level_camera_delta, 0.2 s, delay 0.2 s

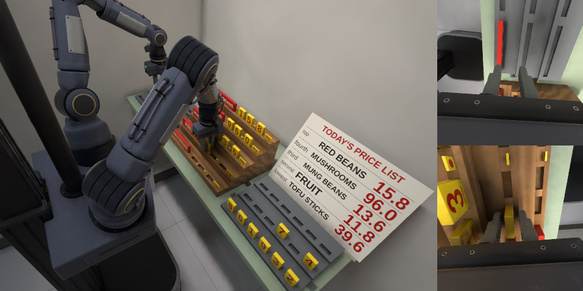R 6 683 745, 1 100 0, -82 0 -57, 27. L -216 581 1011, 0 100 0, 82 0 57, 27. Base. Camera 737, 5 67 74, 100 -8 0

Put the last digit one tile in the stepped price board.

R522487461 L500500500 B500500500
